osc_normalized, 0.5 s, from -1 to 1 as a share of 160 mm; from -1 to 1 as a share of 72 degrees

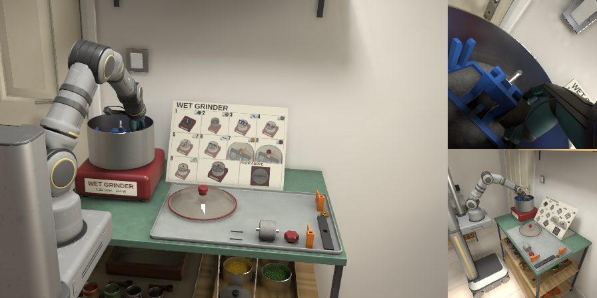R 600 -53 974, 0 -2 -100, 100 0 0, 50, tips 13 7 105, 20 70 105, 6 70 105. Base. Camera -783 -438 1506, 93 6 -37, 8 -100 4

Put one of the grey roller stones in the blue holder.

[0.002, 0.001, -0.070, 0.000, 0.000, 0.000, 0.12, 0.000, 0.000, 0.000, 0.000, 0.000, 0.000, 0.000, 0.000, 0.000, 0.000, 0.000, 0.000]
